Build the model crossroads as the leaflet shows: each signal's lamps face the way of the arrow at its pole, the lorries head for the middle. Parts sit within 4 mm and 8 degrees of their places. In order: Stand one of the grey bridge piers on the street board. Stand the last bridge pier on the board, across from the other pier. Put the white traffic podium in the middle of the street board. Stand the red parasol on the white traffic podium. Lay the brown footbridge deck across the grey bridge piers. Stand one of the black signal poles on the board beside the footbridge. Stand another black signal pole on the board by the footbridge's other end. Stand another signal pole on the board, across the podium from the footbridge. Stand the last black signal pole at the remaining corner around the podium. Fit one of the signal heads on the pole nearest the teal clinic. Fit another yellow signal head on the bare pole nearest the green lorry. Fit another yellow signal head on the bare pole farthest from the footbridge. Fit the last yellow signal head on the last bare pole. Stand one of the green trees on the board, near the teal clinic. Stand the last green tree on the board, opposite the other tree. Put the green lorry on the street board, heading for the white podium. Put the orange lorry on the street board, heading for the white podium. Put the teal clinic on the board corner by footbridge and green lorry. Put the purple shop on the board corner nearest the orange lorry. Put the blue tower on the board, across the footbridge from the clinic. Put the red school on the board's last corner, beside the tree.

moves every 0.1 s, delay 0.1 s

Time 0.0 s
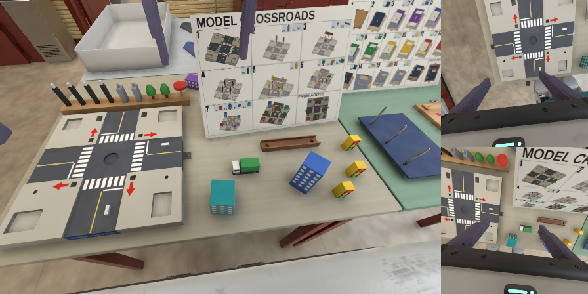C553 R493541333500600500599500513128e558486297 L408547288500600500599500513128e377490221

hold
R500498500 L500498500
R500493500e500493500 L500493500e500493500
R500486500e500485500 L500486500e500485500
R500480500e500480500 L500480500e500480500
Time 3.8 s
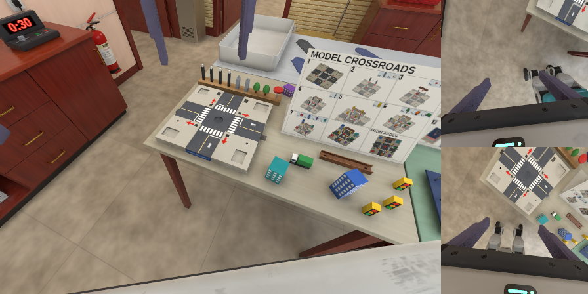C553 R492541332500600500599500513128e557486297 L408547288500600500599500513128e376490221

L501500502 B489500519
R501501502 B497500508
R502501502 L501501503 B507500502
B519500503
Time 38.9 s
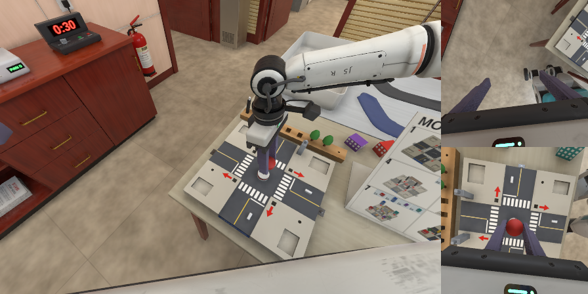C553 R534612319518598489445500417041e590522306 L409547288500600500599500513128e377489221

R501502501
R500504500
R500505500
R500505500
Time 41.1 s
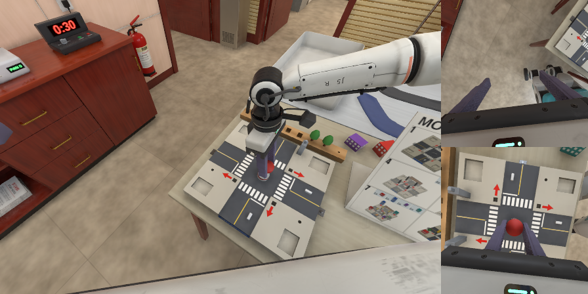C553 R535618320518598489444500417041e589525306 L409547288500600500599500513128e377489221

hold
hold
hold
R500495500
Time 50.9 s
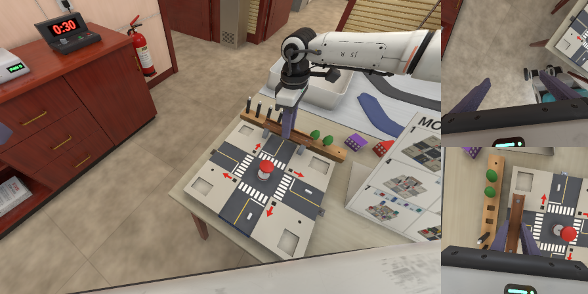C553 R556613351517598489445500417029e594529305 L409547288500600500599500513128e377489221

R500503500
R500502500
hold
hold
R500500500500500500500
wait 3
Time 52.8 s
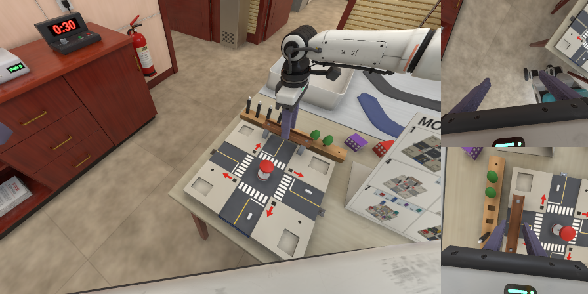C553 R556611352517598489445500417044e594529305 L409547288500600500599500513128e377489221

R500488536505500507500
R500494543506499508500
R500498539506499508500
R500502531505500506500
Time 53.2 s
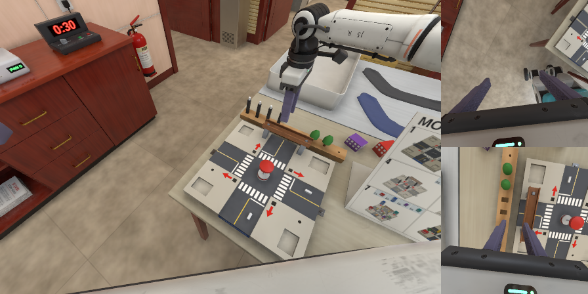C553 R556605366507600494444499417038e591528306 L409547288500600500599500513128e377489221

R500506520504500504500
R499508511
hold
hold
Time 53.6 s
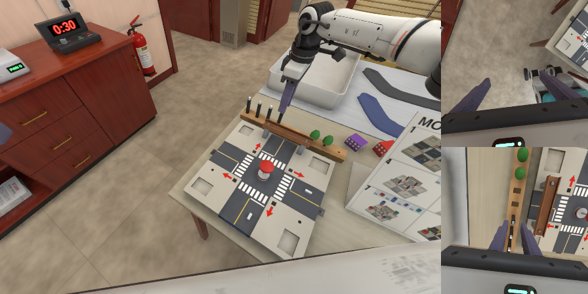C553 R556607375500600499444499417032e587531308 L409547288500600500599500513128e377489221

hold
R501509501
R502518501
R501525500
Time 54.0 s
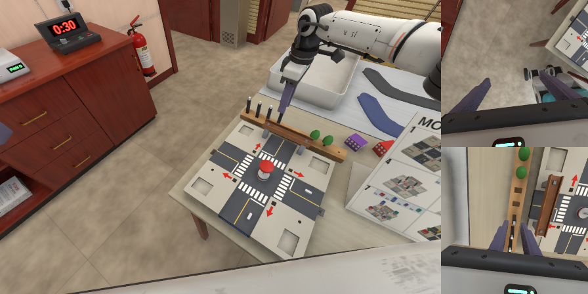C553 R556608376500600500444500417032e587532308 L409547288500600500599500513128e377489221

R500527500
R500523500
R500515500501500500468
R500507500
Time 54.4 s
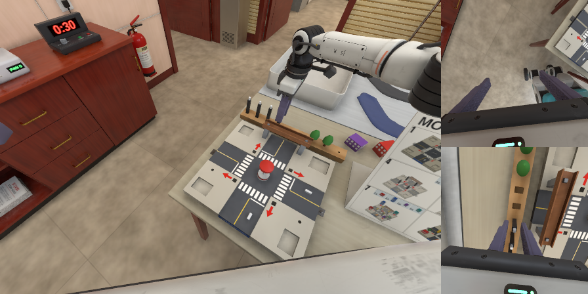C553 R556619376500600500445500417032e585537308 L409547288500600500599500513128e377489221

R501503500
hold
hold
hold
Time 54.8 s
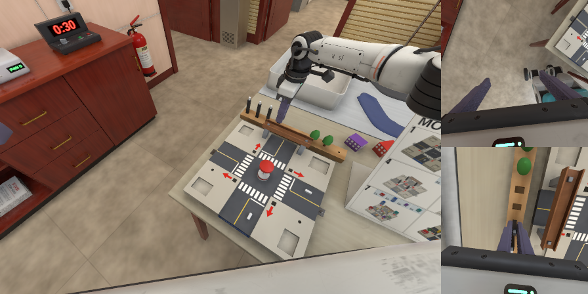C553 R556621376500600500444500417011e586538308 L409547288500600500599500513128e377489221

hold
hold
R500493500
R500485500
R500476500500500501500
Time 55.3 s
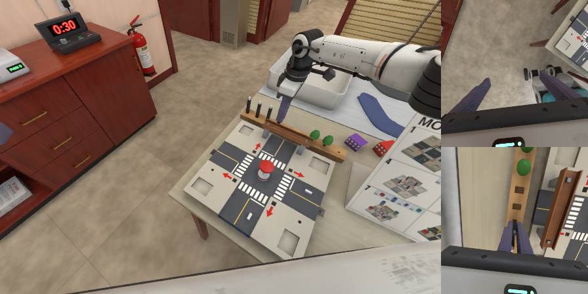C553 R556619376500600500444500417011e586538308 L409547288500600500599500513128e377489221

R500468498
R500460492
R500457485
R500462473e524478488
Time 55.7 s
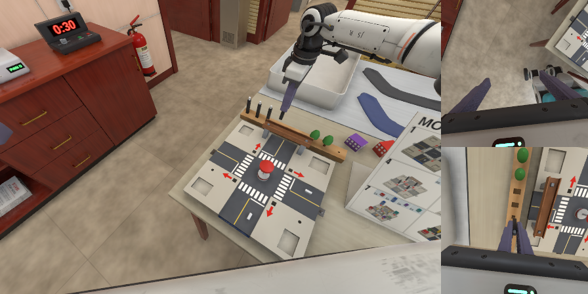C553 R556604373499600501444500417011e590531307 L409547288500600500599500513128e377489221

R500471462e529481484
R500483455e531489481
R500492451498500500500e530494479
R500496449
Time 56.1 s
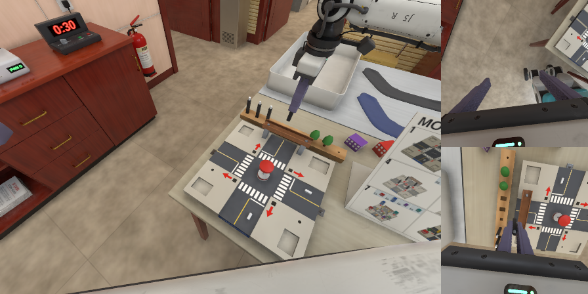C553 R556593357500600501445501417011e603523299 L409547288500600500599500513128e377489221

R501499449
R500506450
R500515453
R500528464
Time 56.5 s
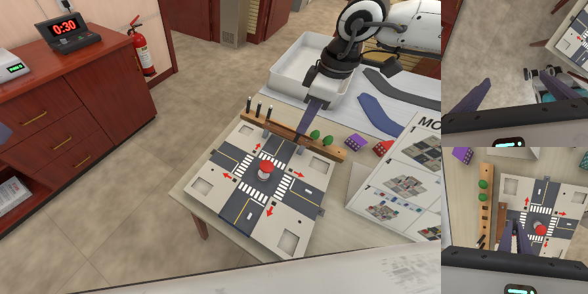C553 R557594335500600501445501417011e615523289 L409547288500600500599500513128e377489221

R500538475
R500537486e504510497
R500530493
R499520498
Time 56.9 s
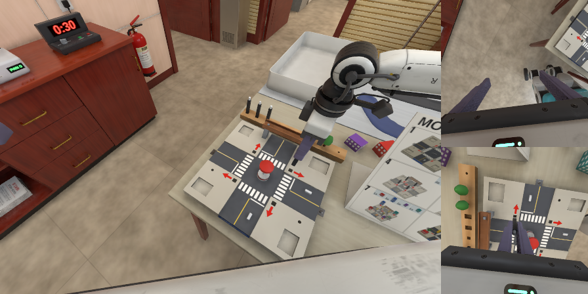C553 R557609325500600500445500417011e619528285 L409547288500600500599500513128e376490221

R500513500
R500506500
hold
hold
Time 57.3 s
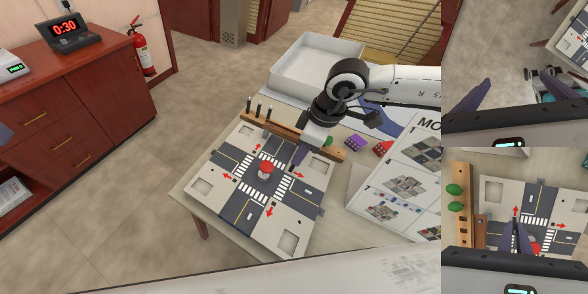C553 R557614324500600500444499417011e619530286 L409547288500600500599500513128e376490221

hold
R501501500
R501502500
R501504500
R501505501
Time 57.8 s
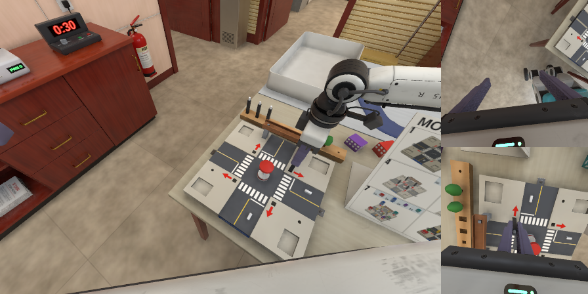C553 R557615324499600500444499417011e619531286 L409547288500600500599500513128e376490221

R500505500
R500505500
R500505500501500500500
R500505500
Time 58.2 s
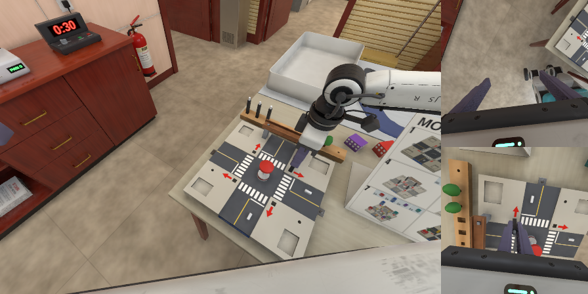C553 R557617325500600500445500417011e619531286 L409547288500600500599500513128e376490221

R500505500
R500505500
R500505500
R500505500
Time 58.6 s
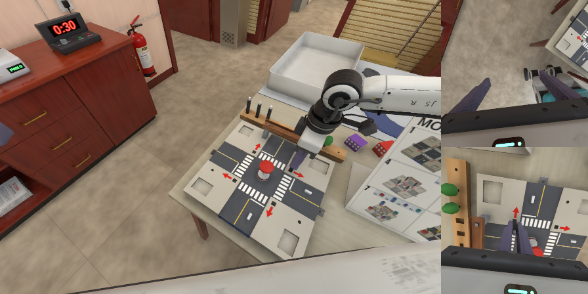C553 R557619325500600501444500417011e619532286 L409547288500600500599500513128e376490221

R500504500
hold
hold
R500501500500500500515
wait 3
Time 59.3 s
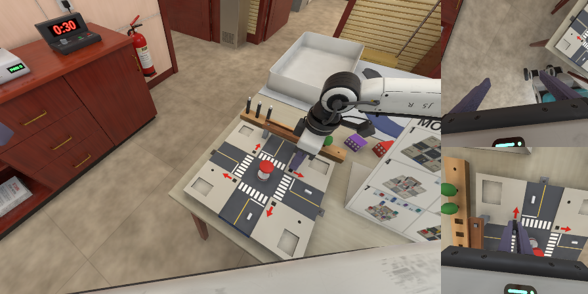C553 R557620325500600500444500417011e619533286 L409547288500600500599500513128e376490221

hold
hold
R499497500
R499491500
R500482500
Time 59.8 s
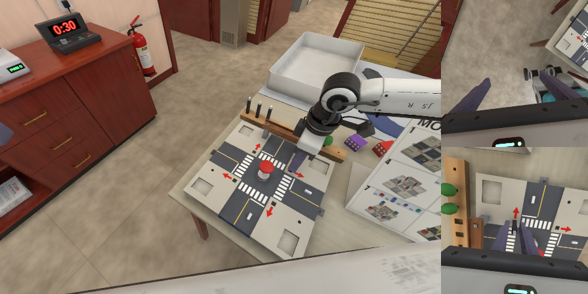C553 R557620325500600500444500417026e619533286 L409547288500600500599500513128e376490221

R501473500
R499471508
R496474521501500501500e494488506
R493482534501500503506
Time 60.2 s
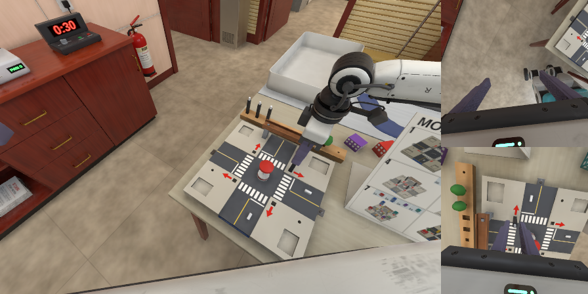C553 R557610326499600501444500417026e619530286 L409547288500600500599500513128e376490221

R492490542502500504500
R491496545502500504500
R491499547503500504500
R491499547504500503500
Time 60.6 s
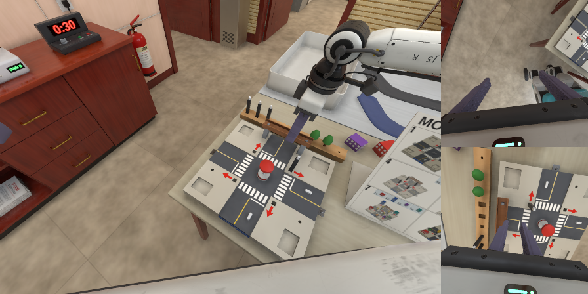C553 R553604343494600503444499417032e613527292 L409547288500600500599500513128e377489221

R491499547504500503500
R491499547504500504500
R492500547503500504500e473502517
R492501544503500504500
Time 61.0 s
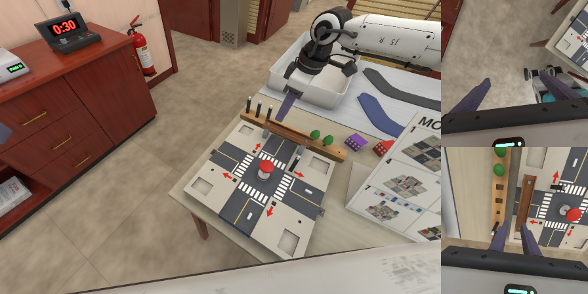C553 R549603364488599507445499417032e603529300 L409547288500600500599500513128e377489221

R493503538504500503500
R495506527503501502500
R497508517
R499507509
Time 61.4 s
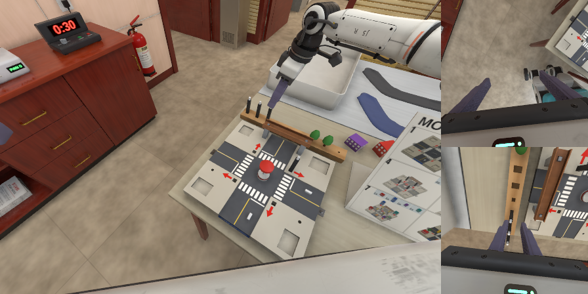C553 R546604380483598510444499417032e591531306 L409547288500600500599500513128e377489221

R500503504
hold
R500500500501500500500
hold
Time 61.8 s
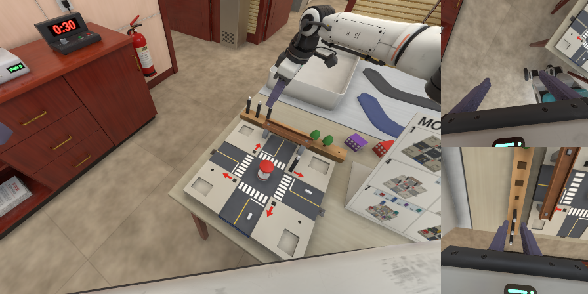C553 R546606383483598511444500417032e588533307 L409547288500600500599500513128e377489221

hold
R501509500
R502518500500499501500
R501526500
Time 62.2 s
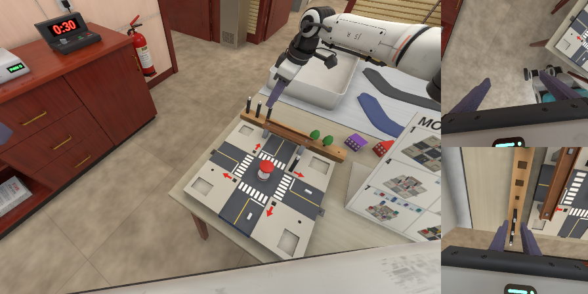C553 R546608383483598512444500417032e589533307 L409547288500600500599500513128e377489221

R501529501
R500524500
R500515500501500500468
R500508501
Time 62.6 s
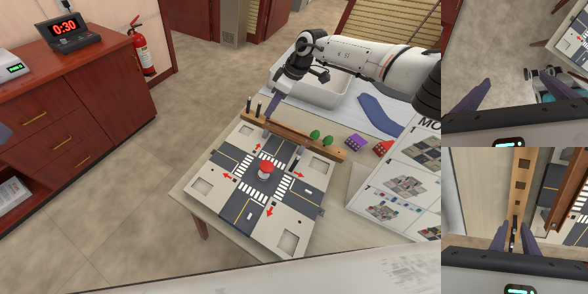C553 R546619382482598511445499417032e588539307 L409547288500600500599500513128e377489221

hold
R500501500
hold
hold
hold
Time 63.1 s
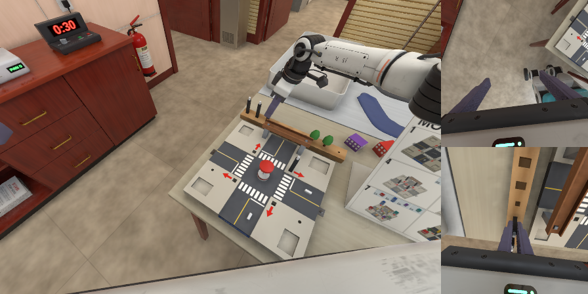C553 R546621383482598512445500417011e588540307 L409547288500600500599500513128e377489221

hold
R500493500
R500485500
R500475499
R499467498
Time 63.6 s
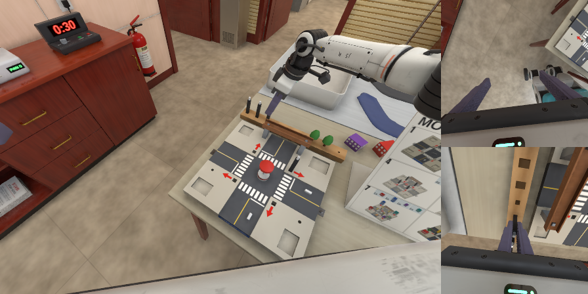C553 R546617382482598512445500417011e589539307 L409547288500600500599500513128e377489221

R497459492
R493455484499500500500
R487461473
R483472463
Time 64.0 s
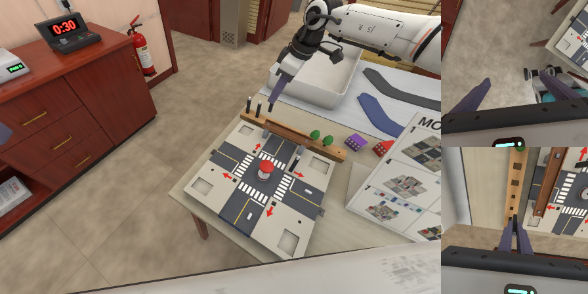C553 R544598377482598512444501417011e593530305 L409547288500600500599500513128e377489221

R481484457e519486488
R479494454
R478503453
R480512455
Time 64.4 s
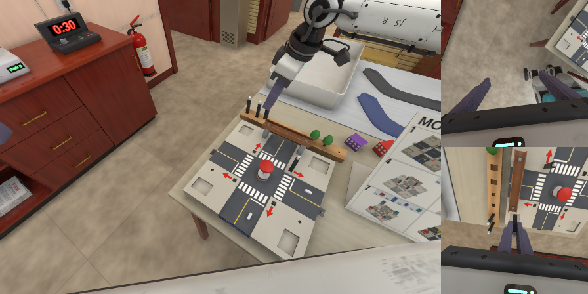C553 R535592358482598513445501417011e602524300 L409547288500600500599500513128e377489221

R484527464498500500500
R488538474
R493537485
R497531494
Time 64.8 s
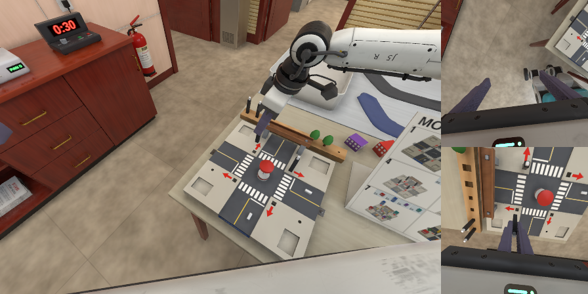C553 R529605344483598511445500417011e605527299 L409547288500600500599500513128e377489221

R499522498
R500513499
R500506500
hold
